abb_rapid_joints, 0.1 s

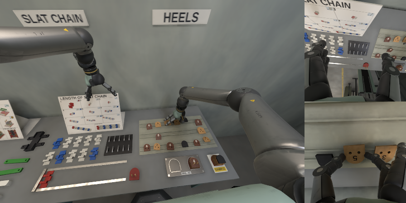R joints 81 34 -111 69 -63 2 36, 600 -283 833, 0 1 -100, -1 100 1, 43, tips 0 -32 144, 23 95 135, 0 29 146, -23 96 135. L joints 122 21 -128 72 -75 36 -134, 641 221 1147, 0 0 -100, 0 -100 0, 126, tips 0 76 145, 23 -74 147, 0 -74 147, -23 -74 147. Torso joints 812. Base. Camera 139 -12 1542, 71 -10 -70, -14 -99 0
T_ROB_R: MoveAbsJ [81.5,34.0,-110.8,69.1,-62.9,2.4,36.1], vmax, fine, tool0;
T_ROB_R: g_MoveTo 43.0;
T_ROB_R: Set_thumb [0.0,-32.0,144.4];
T_ROB_R: Set_index [23.0,95.4,135.1];
T_ROB_R: Set_middle [0.0,28.7,145.9];
T_ROB_R: Set_ring [-23.0,95.7,135.2];
T_ROB_L: MoveAbsJ [121.6,20.8,-128.1,71.6,-75.3,35.7,-134.5], vmax, fine, tool0;
T_ROB_L: g_MoveTo 126.1;
T_ROB_L: Set_thumb [0.0,75.7,144.9];
T_ROB_L: Set_index [23.0,-74.1,146.5];
T_ROB_L: Set_middle [0.0,-74.1,146.5];
T_ROB_L: Set_ring [-23.0,-74.1,146.5];
Set_torso [811.5];
Set_base [0.0,0.0,0.0];

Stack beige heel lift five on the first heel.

T_ROB_R: MoveAbsJ [83.0,39.7,-109.3,79.8,-64.8,-1.2,40.4], vmax, fine, tool0;
T_ROB_R: g_MoveTo 28.1;
T_ROB_R: Set_thumb [0.0,-14.9,140.4];
T_ROB_R: Set_index [23.0,89.3,139.4];
T_ROB_R: Set_middle [0.0,6.0,139.4];
T_ROB_R: Set_ring [-23.0,89.8,139.3];
T_ROB_L: MoveAbsJ [121.7,20.9,-128.0,71.9,-75.3,35.6,-134.3], vmax, fine, tool0;
Set_base [0.0,0.1,0.0];
